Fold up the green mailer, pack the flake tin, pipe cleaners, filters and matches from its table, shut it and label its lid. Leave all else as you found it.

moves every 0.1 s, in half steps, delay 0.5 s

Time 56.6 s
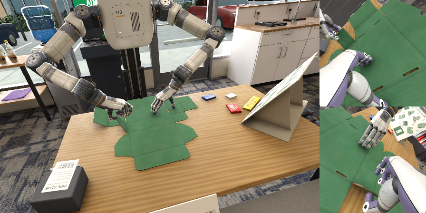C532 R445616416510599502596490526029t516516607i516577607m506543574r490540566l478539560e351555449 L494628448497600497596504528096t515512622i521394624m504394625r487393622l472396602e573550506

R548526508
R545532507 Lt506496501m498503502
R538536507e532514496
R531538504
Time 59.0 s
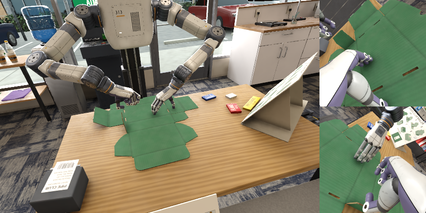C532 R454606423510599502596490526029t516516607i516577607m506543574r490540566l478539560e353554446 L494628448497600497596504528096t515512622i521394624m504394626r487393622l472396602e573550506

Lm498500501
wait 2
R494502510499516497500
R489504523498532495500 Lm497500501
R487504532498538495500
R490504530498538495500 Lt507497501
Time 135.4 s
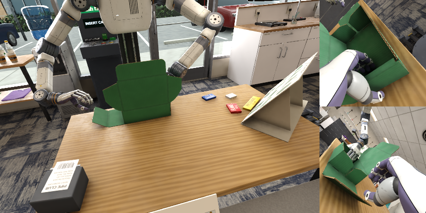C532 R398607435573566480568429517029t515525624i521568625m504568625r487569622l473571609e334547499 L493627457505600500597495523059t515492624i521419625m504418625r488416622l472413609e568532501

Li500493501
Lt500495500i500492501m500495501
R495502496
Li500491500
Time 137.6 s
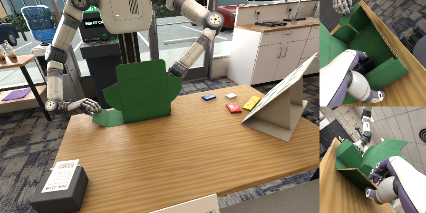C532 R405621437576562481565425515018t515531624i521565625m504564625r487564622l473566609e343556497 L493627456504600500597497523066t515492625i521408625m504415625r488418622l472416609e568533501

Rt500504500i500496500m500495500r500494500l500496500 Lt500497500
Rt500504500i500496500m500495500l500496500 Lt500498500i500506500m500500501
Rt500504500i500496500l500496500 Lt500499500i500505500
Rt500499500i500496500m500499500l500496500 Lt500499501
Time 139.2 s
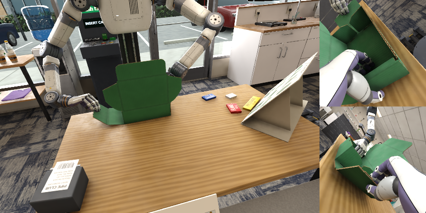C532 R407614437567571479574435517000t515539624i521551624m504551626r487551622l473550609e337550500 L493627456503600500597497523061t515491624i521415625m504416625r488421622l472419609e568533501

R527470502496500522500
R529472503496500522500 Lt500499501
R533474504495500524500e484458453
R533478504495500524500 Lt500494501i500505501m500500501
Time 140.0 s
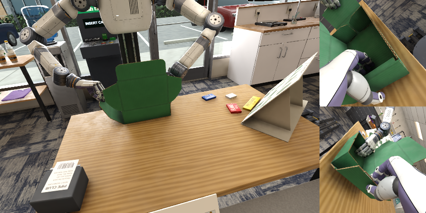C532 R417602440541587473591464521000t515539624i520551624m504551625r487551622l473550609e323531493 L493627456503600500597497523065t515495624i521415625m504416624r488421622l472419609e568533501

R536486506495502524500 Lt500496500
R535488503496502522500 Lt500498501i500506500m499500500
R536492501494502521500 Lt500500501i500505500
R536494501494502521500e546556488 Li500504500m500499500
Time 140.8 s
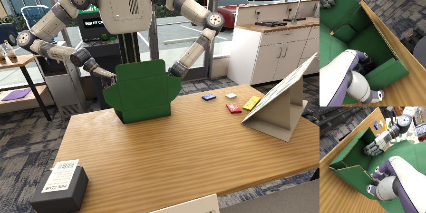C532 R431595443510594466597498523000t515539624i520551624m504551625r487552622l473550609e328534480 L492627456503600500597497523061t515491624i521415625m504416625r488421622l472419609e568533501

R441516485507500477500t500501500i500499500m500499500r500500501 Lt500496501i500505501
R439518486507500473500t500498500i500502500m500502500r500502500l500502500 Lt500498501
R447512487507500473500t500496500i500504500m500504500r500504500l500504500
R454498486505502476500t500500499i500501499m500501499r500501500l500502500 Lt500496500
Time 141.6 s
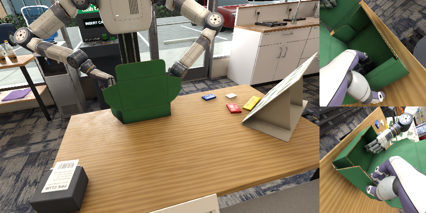C532 R425597442514593467597494523001t515536624i520553625m504553626r487553622l473551609e326531480 L492627456503600500597497523064t515494624i521414625m504416625r488421622l472419609e568533501

R458494486511496494500i501507500m500508500r500506499l500509500 L503530503504500491500t500497500i500506500
R453506483517496490500i501503500r500503500 Lt500499500i500505500m500500501
R449514482521496485500 Lt500500501
R444528480523496481500e501528520 Lt500500501
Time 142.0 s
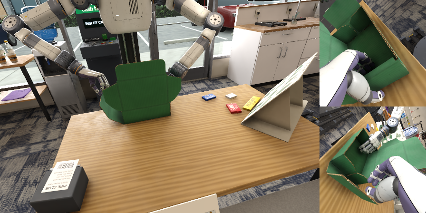C532 R418592440523592469596483522013t515531624i520559625m504560626r487561622l472560609e320516480 L492627456503600500597497523061t515491624i521415625m504416625r488421622l472419609e568533501

R448542479522496478500e508554523 Li500504501m500499501
R461554484519496475500e520578521
R478562489517494473500 Lt500493500i500506500m500500501
R490570492517494473500 Lt500491500i500507500m500501500
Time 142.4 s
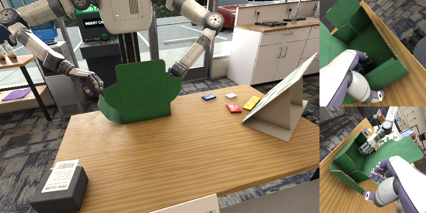C532 R410590438529593477594476522031t515524624i521569625m504570625r487570622l472572609e317509481 L492627456503600500597497523061t515491624i521415625m504416625r488421622l472419609e568533501

R497572492515496474500
R498572495514496475500
R498556495511496483500 Lt500495500
R500530496506498491500 Lt500497500i500506500m500500501
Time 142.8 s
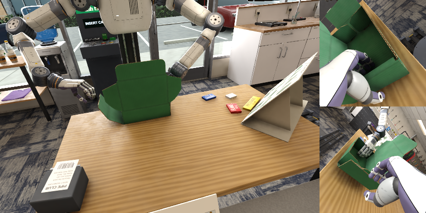C532 R401599435545589492588457520031t515524624i521570625m504570625r487570622l472573609e319519485 L492627456503600500597497523064t515494624i521415625m504416625r488421622l472419609e568533501

Lt500499500i500505500
Lt500500501
Lt500500501i500504501m500499501
R509504499503498497500 Lt500500501
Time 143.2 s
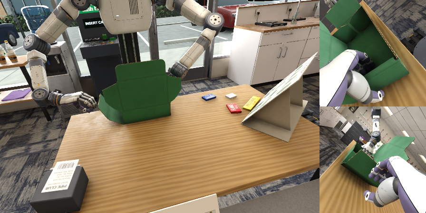C532 R400613435562579503577439518031t515524624i521570625m504570625r487570622l472573609e330539485 L492627456503600500597497523060t515490624i521415625m504416625r488421622l472419609e568533501

R531512504508496486500 Li500504500
R546510508509496482500 Lt500494500i500505500
R546494508507496488500 Lt500490500i500507500m500501500
R539476505
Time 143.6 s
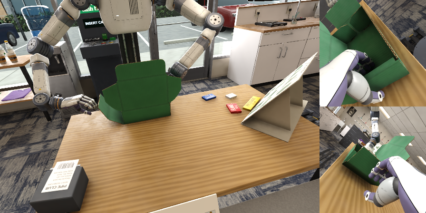C532 R400614435563577504576437517031t515524624i521570625m504570625r487570622l472573609e333543485 L492627456503600500597497523062t515493624i521415625m504416625r488421622l472419609e568533501

R539468505500500500500
R541468506 Lt500495500i500506500
R545472507 Lt500498500m500500501
R551476507t500499500i500502500m500502500r500501500l500501500 Lt500499500i500505500
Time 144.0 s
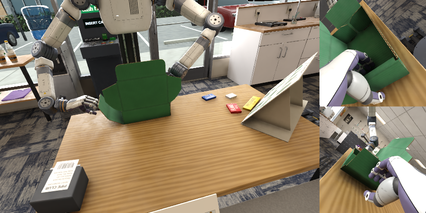C532 R407615437570571509569430516031t515524624i521570625m504570625r487570622l472573609e337547484 L492627456503600500597497523063t515494624i521415625m504416625r488421622l472419609e568533501

R553482508 Lt500500501
R553488508t500496500i500504500m501505500r500504500l500504500 Lt500500501i500504501m500499501
R551496507i500505500m500503500l500503500
R549502507t500496500i500506500m500503500r500504500l500504500
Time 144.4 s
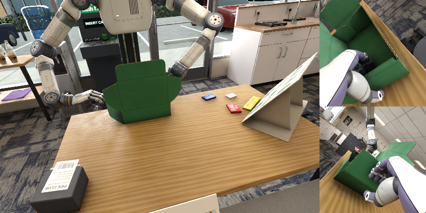C532 R416609439570571509569430516031t515524624i521570625m504570625r487570622l472573609e336546485 L492627456503600500597497523060t515490624i521415625m504416625r488421622l472419609e568533501

R547508506i500506501l500502500 Lt500495500i500505500
R541510506500500506500t500497500i500506501m500502500r500503500l500503500 Lt500491500i500507500m500501500
R533510504497500518500
R523510503494500530500t500497500i500505500m500503500r500503500l500502500 Lt500494500i500506500
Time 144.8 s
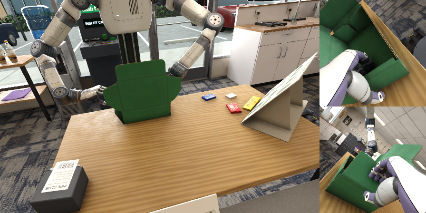C532 R427605442570571509569430516035t515522624i521571625m504573625r487573622l472575609e336547485 L492627456503600500597497523064t515494624i521415625m504416625r488421622l472419609e568533501

R517512500492500536500m500502500 Lt500497500i500505500m500499500
R513512499491500538500l500501500 Lt500499501
R512514498492500536500i500498500e495474464 Lt500500501
R511514500492500536500i500497500 Li500504501
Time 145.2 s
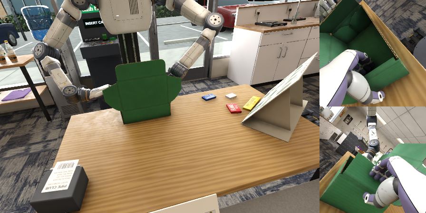C532 R436606444568573509571432517043t515518624i521577626m504576625r487576622l472578609e339550484 L492627456503600500597497523061t515492624i521415625m504416625r488421622l472419609e568533501

R511516500491500538500i500497500m500502501 Lt500498501
R509516499491500538500i500498500 Lt500496500i500505500
R508518497492500536500 Lt500492500i500507500m500501500
R506518496494500532500t500503500i500499500m500499500r500494500l500495500 Lt500491500
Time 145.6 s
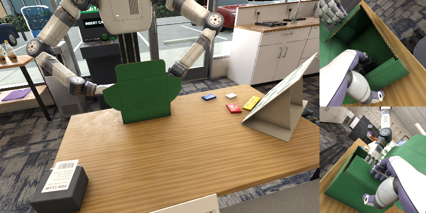C532 R439609445547588504586453520048t515516624i521581626m504577625r487578622l473580609e337544477 L492627456503600500597497523062t515492624i521415625m504416625r488421622l472419609e568533501

R504518495493500527500t501507499i500497499m500498499
R501520496494500521500t501507499i500496499m500497499
R499522497493502512500t500506500m500497500r500497500l500497500 Lt500497501i500506501m500500501
R499526497488502502500t500504500i500497500 Lt500499501
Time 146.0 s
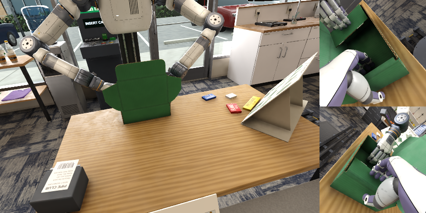C532 R440612445522597498595479522047t515516624i521578626m504578625r487579622l473580609e338539468 L492627456503600501597497523064t515493624i521414625m504416625r488421622l472419609e568533501

R498528495482500491500t500504500m500498500r500498500l500497500 Li500505501
R497528492477500482500t500504500i500497501m500497500r500498500l500497500 Lt500499500
R495528491476502480500i500496500r500497500 Lt500496500i500506500
R495526491476504480500i500495500m500497500l500498500 Lt500492500i500507500m500501500
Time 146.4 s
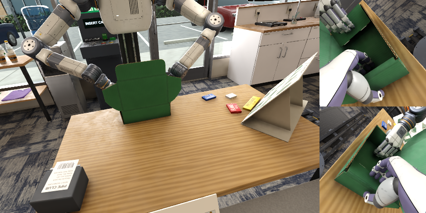C532 R440615445505600493597497523039t515521623i521575625m504576625r487573622l473575609e342540464 L492627456503600501597497523060t515490624i521414625m504416624r488421622l472419609e568533501

R496524490477504482500t500504499i500494499m500497500r500497500l500497500
R496520490480502486500t500505499i500494499m500497500r500497500 Lt500494500
R495516491487502488500t500507498m500497499l500497500 Lt500497500i500506500m500500501
R493512491493502491500t500507498i500494499m500497499 Lt500499500i500505500
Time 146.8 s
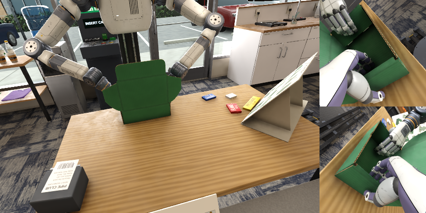C532 R440620444512597480597492523034t515525624i521574625m504573625r487570622l473572609e341542468 L492627456502600500597498523063t515493624i521415625m504416625r488421622l472419609e568533501

R491508490499500493500t501508498i500494499r500497499 Lt500500501m500499500
R491508490502500494500i499493499m500497500r501496499 Lt500500501i500504500
R493510491501500496500t501507499i499492499
R493512491501502496500t501507499i499491499m500495499l500499500
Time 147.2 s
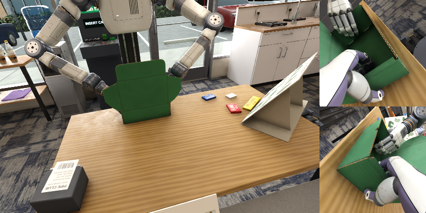C532 R440623443524591465596484523028t515527623i521571625m504570625r487567622l473569609e338543473 L492627456502600500597498523060t515490624i521414625m504416625r488421622l472419609e568533501

R491510490501502496500t502509498i500491498r500495498 Lt500493500i500507501m500501501
R491508490t502510498i500490498m500495499l500498500 Lt500491500
R493508491503500499500t502510498i500490498m500494499r500495498l500498500
R492506493t502511497i499489497m500493498 Li500507500
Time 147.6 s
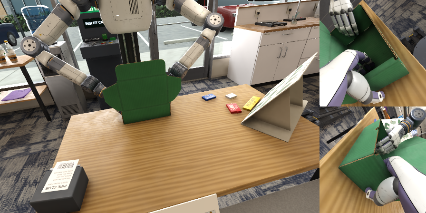C532 R439624442529589464595479523024t515531622i521570625m504570625r487568622l473568609e338539468 L492627456503600501597497523064t515493624i521414625m504415624r488421622l472419609e568533501

R493506491t503512496i499489497m500493498 Lt500496500
R493506491t503513496i499488497m500493498r500495499l500497499 Lt500498500i500506500
Rm500493498 Lt500500501i500505500m500500501
R493504491t503513496i500488497m501493498r500494498
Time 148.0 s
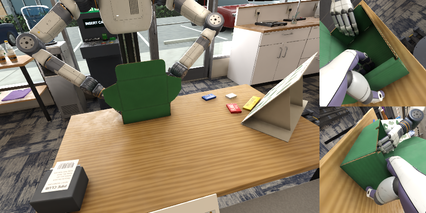C532 R439625442531588463594476523018t515534622i521567625m504568625r487567622l473567609e339535462 L492627456503600500597497523061t515491624i521414625m504416625r488421622l472419609e568533501

Rt504514495i500487496m501492497r501494498 Lt500500501m500499500
R495504491t504515495i499487496m500491497 Lt500498500
Rt504516494i499486496 Lt500494500i500507500m500501500
Lt501492500
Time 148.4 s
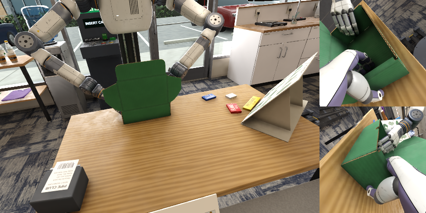C532 R438625442531588464594476523013t515537622i521565625m504566625r487566621l473567609e340533459 L492627456503600500597497523060t515490624i521414625m504416625r488421622l472419609e568533501

Rt504518493i499486495m501491497r500494498l500497500
Rt504519493i499486495
R497502492t505520492i499485495m501491497 Lt500495500
R497500492 Lt500498500i500506500
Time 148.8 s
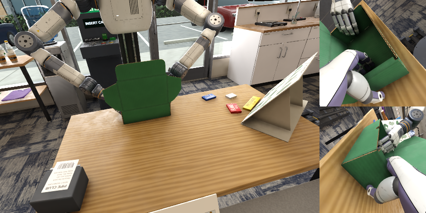C532 R438625442531588464594476523010t515538622i521563625m504564625r488565621l473567609e340533459 L492627456503600500597497523063t515493624i521414625m504415625r488421622l472419609e568533501

Rt505520492m500490497r500494498l500496499 Lt500499501m500500501
Ri499484494m500490496 Lt500500501i500505501
Lt500500501
hold
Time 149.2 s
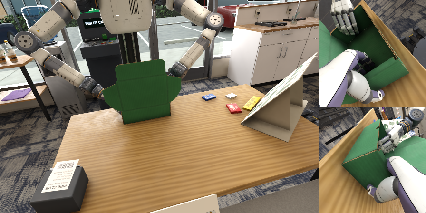C532 R438625442531588464594476523008t515539622i521562625m505563625r488564621l473566609e340533459 L492627456503600500597497523060t515490624i521414625m504416625r488421622l472419609e568533501

Lt500493500i500507500m500501500
Lt500491500
Li500507500
hold
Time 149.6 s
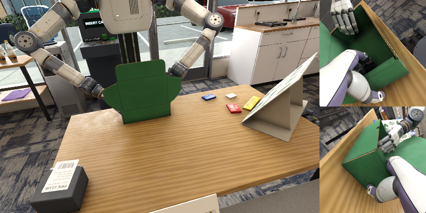C532 R438625442531588464594477523007t515539622i521561625m504562625r487564621l473566609e340533459 L492627456503600500597497523063t515493624i521414625m504415625r488421622l472419609e568533501

hold
hold
Lt500497500i500507500
Lt500499500i500506500
Li500505500m500500501
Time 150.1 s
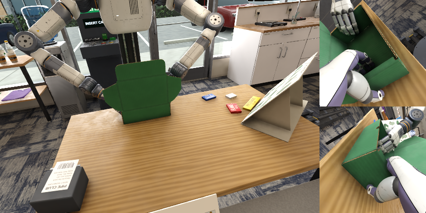C532 R438625442531588464594477523007t515539622i521561625m504562625r487564621l473566609e340533459 L492627456503600500597497523060t515490624i521414625m504416625r488421622l472419609e568533501

Lt500500501
Lt500500501m500499501
R497504492t505518493i499486495 Li500504501
R497510492t505514495i499488496m500491496r501495499 Lt500496500i500505501
R497518492t505512496i499490496m500492496 Lt500491500i500507500m500501500
R499526493t505510497i500492497m500494497
R498530495t505508498i500494498m500495498
R496534494t502512496m500498500r500499500l500499500 L503528503
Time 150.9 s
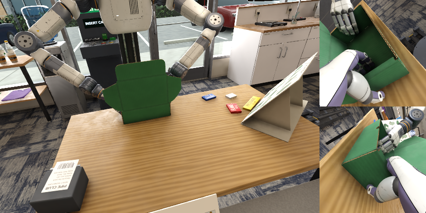C532 R438625442531588464594477523007t515539622i521561625m504562625r487564621l473566609e340533459 L492627456503600500597497523064t515493624i521414625m504416625r488421622l472419609e568533501

R496538494
R496542494t502512496i500496499 Lt501497501
R496542494l500499500 Lt501499501i500506501m500500501
Rt503511496 Lt501500501
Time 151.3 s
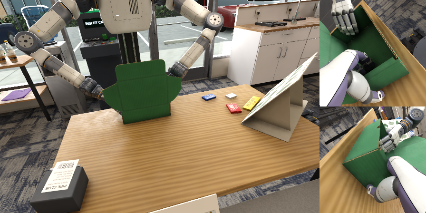C532 R438626442531588464594476523005t515539622i520558624m504559623r488562621l473565609e341533458 L492627456503600500597497523061t515491624i521414625m504416625r488421622l472419609e568533501

Lt501499500i500505501
Rl500499500 Lt501496500i500506500
Lt501492500i500508500m500501500
R497534492t504515495i500494498m500497499
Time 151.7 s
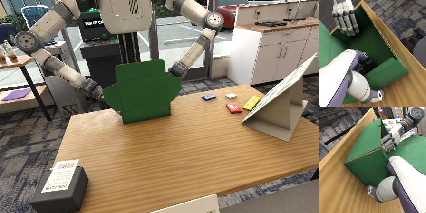C532 R438627442532588465594475522005t513538622i521557624m504560624r488562621l473566609e342533456 L493627456503600500597497523060t515490624i521414625m504415624r488421622l472419609e568533501

R496520488497500503500t505523490i499490496m500495498r500497499
R497506486t504517493i499492497m500496498r500498499 Lt500496500i500507500
R501496487t501504498i500498499m500499499r500499500l500499500 Lt500498500i500506500
R502482490t499497500i500501500m500501500r500501500l500501500 Lt500499500m500500501
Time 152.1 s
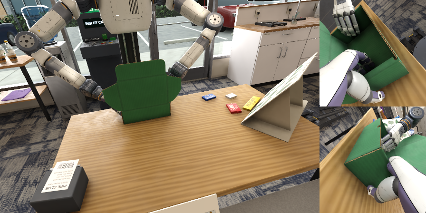C532 R438627442532588465594475522005t513538622i521557624m504560624r488562621l473566609e343533456 L492627456503600500597497523062t515492624i521414625m504416625r488421622l472419609e568533501

R503458493t499495500i500503500m500503500r500503500l500504500 Lt500501500i500505500
R501438496501502498500t499494501i500505500m500505500r500505500 Lm500499501
R496422500505500504500t501491501i500508500m500507500r500506500l500505500 Lt500500501
R487414499510498508500t502492502i500507501r500504500l500502500 Lt500500501i500504501
